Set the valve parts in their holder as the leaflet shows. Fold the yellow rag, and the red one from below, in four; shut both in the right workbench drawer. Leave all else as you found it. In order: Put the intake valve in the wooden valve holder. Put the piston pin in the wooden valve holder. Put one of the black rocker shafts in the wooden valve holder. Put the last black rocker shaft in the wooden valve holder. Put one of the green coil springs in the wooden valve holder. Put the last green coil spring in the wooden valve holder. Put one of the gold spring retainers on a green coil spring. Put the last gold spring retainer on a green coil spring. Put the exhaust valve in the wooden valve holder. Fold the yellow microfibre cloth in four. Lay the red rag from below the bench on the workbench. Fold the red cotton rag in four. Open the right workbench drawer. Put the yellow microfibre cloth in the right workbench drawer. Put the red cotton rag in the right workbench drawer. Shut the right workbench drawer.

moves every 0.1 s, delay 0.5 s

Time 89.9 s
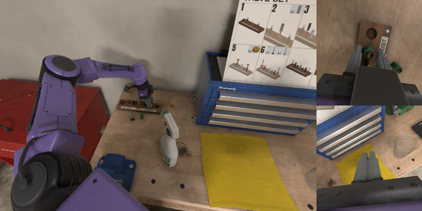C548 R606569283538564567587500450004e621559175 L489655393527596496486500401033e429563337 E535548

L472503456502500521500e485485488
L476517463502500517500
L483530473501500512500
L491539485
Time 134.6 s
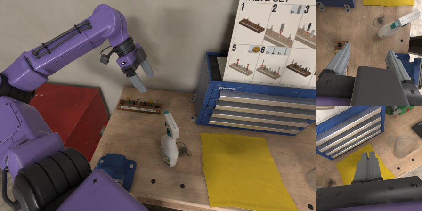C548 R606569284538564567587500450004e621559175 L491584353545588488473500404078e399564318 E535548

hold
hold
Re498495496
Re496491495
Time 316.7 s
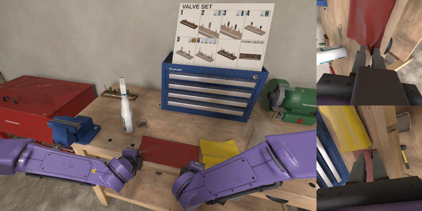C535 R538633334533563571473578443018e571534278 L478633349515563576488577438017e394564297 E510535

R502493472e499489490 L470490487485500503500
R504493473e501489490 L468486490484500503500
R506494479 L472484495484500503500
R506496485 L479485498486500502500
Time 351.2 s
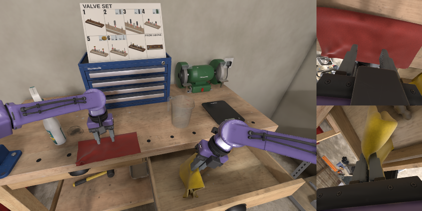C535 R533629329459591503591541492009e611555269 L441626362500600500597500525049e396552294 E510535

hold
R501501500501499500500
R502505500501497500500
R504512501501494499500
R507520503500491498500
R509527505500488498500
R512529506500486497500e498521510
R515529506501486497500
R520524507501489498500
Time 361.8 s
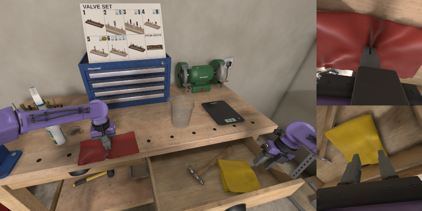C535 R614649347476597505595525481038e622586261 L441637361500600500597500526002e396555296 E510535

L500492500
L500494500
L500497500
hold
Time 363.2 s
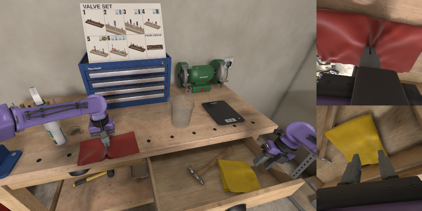C535 R614649347476597505595525481038e622586261 L441632361500600500597500526002e396554295 E510535

L501502500500500500512
hold
hold
hold
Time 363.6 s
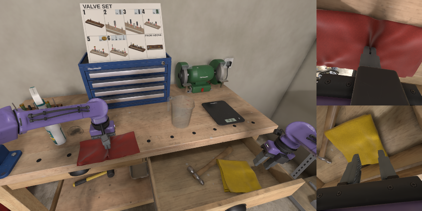C535 R614649347476597505595525481038e622586261 L441637361500600500597500526002e396555296 E510535

hold
hold
hold
hold
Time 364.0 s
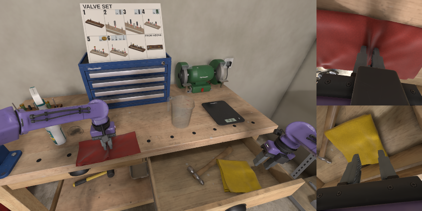C535 R614649347476597505595525481038e622586261 L441637361500600500597500526014e396555296 E510535

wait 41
L500501500500500500510
hold
hold
hold
L499501500500500500510
hold
L499501500500500500510
hold
hold
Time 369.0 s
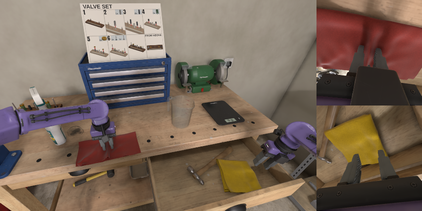C535 R614649347476597505595525481038e622586261 L441637361500600500597500526024e396555296 E510535

L500498500
L500495500
L504489501
L509484502
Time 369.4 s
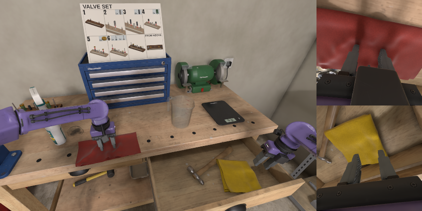C535 R614649347476597505595525481038e622586261 L441637361500600500597500526043e396555296 E510535

L520481504e511494506
L531481507
L541485509
L547489511500500500496
L548494511
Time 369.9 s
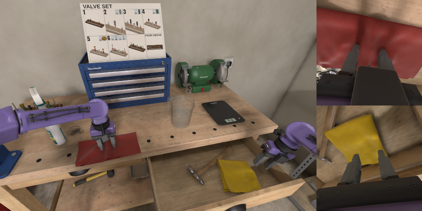C535 R614649347476597505595525481038e622586261 L442636361500600500597500526044e396555296 E510535

L546498510e535500518
L538500508
L529501506
L518501504
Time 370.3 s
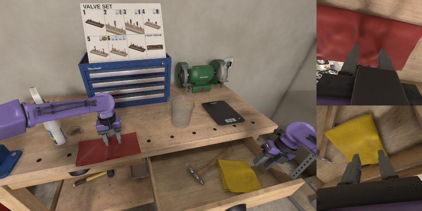C535 R614649347476597505595525481038e622586261 L452629364500600500597500526044e405551300 E510535

L509500502500500499500
hold
hold
hold
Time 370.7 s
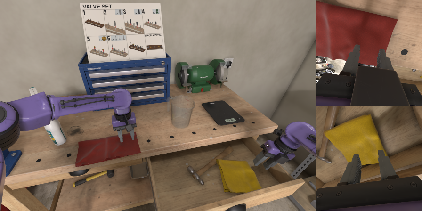C535 R614649347476597505595525481038e622586261 L466629367500600499597500526040e415551305 E510535

L502506501500499503496
L504511502500499505500
L507516502
L507517502500499503500
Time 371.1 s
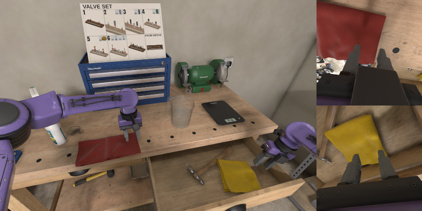C535 R614649347476597505595525481038e622586261 L470629368500600499597500526040e417551306 E510535

L506516502
L503514501
L502510501
L500508500
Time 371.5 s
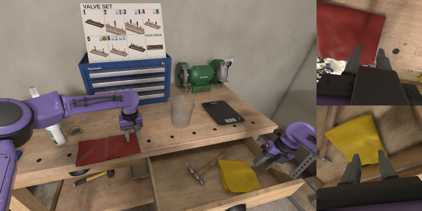C535 R614649347476597505595525481038e622586261 L470630368498600499596502527036e419552307 E510535

L500506500
L500504500
L500503500
hold
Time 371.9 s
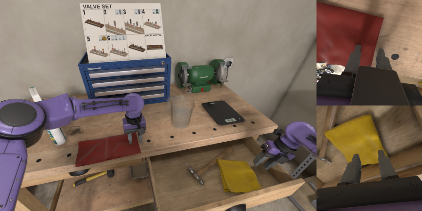C535 R614649347476597505595525481038e622586261 L472636369496600499596504528036e423554309 E510535

hold
L499503499500500500495
L498503499500500500490
L497503499
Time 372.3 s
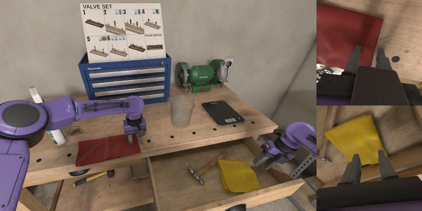C535 R614649347476597505595525481038e622586261 L472637369496600499596504528036e423554309 E510535

L496503499499500500494
L496503499
L496503499499500500495
L495503499e493504499
L495503499500500500495e493504499
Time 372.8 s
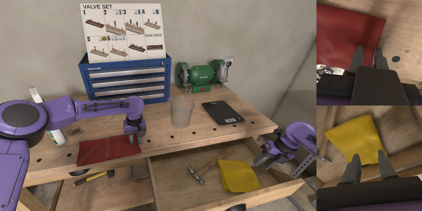C535 R614649347476597505595525481038e622586261 L472637369495600500596504528026e423554309 E510535

Le494503499
L496503499500500500494
L495503499500500500494
L495504498
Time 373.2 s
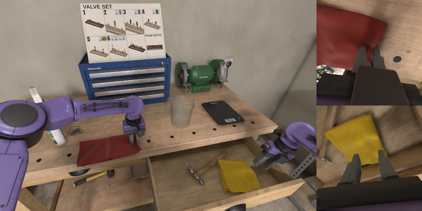C535 R614649347476597505595525481038e622586261 L471637369495600499596505528016e423554309 E510535

hold
hold
hold
hold
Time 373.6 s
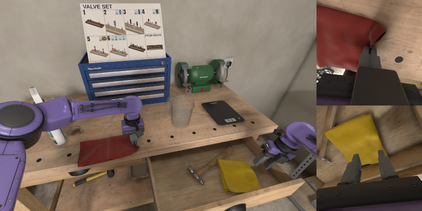C535 R614649347476597505595525481038e622586261 L470637368496600499596504528003e421555309 E510535

hold
L497503500
L497501500
L497499500
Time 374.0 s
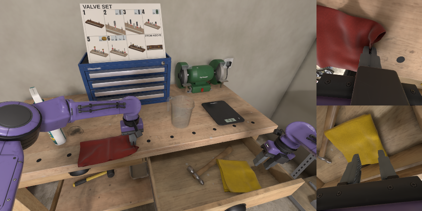C535 R614649347475597505595525481038e622586261 L469637368496600500596504528003e420554309 E510535

L498495499
L498490499
L498485499
L497481499
L497480499
L497485500
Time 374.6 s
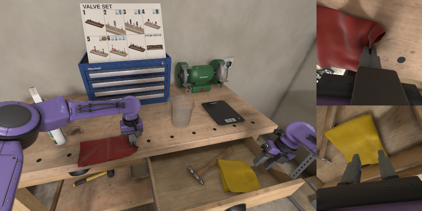C535 R614649347476597505595525481038e622586261 L469637368496600499596504528003e420554308 E510535

hold
hold
hold
hold
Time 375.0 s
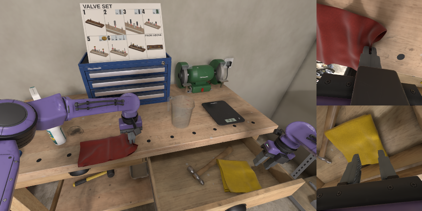C535 R614649347476597505595525481038e622586261 L468632368496600499596504528003e419551307 E510535

L500494497500501499500
L499486495
L498476492500502499500e490491492
L496468489500502499500e487488489
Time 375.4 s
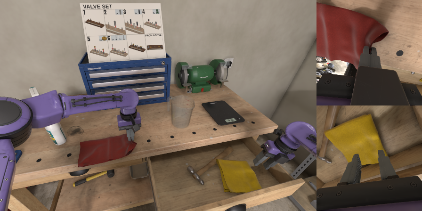C535 R614649347476597505595525481038e622586261 L467629368496600499596504528003e418550306 E510535

L496464487500502498500
L496461487500503498500
L497462485500503498500
L498464483500503498500
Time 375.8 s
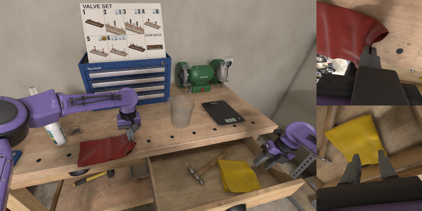C535 R614649347476597505595525481038e622586261 L467626366496600499596504527003e417549305 E510535

L500466481e488487485
L501468478e489488485
L503470475
L504472472
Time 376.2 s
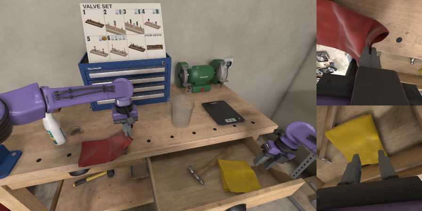C535 R614649347476597505595525481038e622586261 L466613362499600500597501524003e412544300 E510535

L507475469
L508477468
L510482467
L512486467e495491488
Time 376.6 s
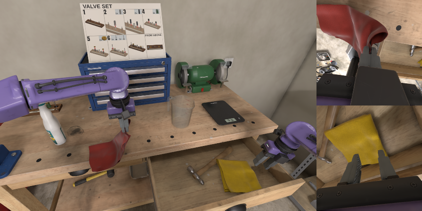C535 R614649347476597505595525481038e622586261 L466602355500600500597500522003e408539295 E510535

L515492467
L518497468
L521502468
L523506467
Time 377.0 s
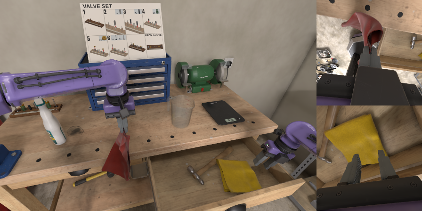C535 R614649347475597505595525481038e622586261 L469595345500600500597500522003e406534289 E510535

L523508467
L523508467e506494498
L521507470
L518507474
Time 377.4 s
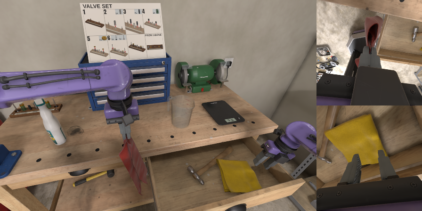C535 R614649347476597505595525481038e622586261 L473593336500600500597500522003e405532287 E510535

L514506480
L510504486
L506502492
hold
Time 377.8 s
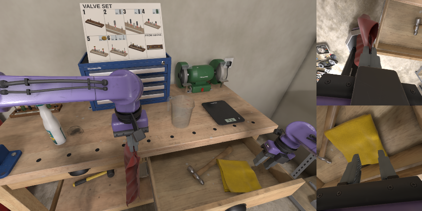C535 R614649347476597505595525481038e622586261 L482595324500600500597500522003e408529285 E510535

hold
hold
hold
hold
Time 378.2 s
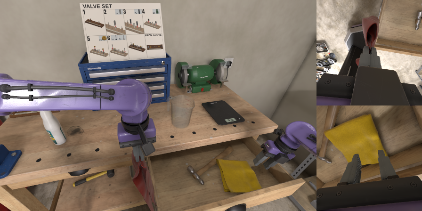C535 R614649347476597505595525481038e622586261 L485597319500600500597500522003e410527285 E510535

hold
hold
hold
hold
